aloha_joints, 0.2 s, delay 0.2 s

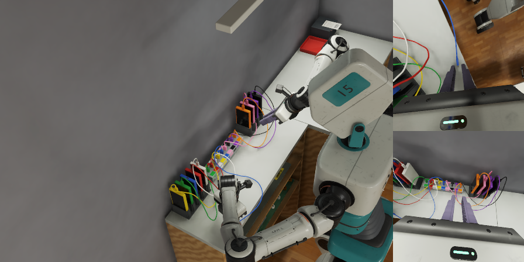R joints 115 34 -88 131 -104 93 97, 441 -98 244, 64 0 -76, 0 -100 0, 20. L joints 98 63 -107 119 -92 80 -51, 389 278 30, 0 0 -100, -96 28 0, 20. Torso joints 354. Base. Camera -141 1035 1544, 44 -53 -72, -83 -55 -11
[1.705, 1.103, -1.866, 2.079, -1.604, 1.394, -0.885, 0.15, 2.005, 0.595, -1.539, 2.286, -1.815, 1.623, 1.685, 0.16, 0.354, 0.000, 0.000, 0.000]

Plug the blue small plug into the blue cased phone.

[1.666, 1.091, -1.878, 2.070, -1.644, 1.352, -0.911, 0.16, 2.004, 0.595, -1.539, 2.286, -1.816, 1.623, 1.685, 0.16, 0.354, 0.000, 0.000, 0.000]
